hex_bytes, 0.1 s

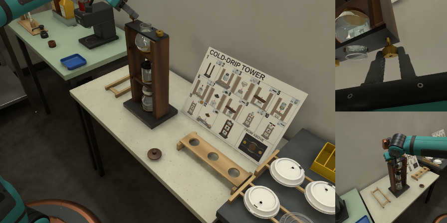R -122 388 962, 61 72 32, -46 0 89, 24. Base. Camera 804, 0 67 75, 100 0 0

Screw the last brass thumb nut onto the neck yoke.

8117FF817800800800FF4800800800
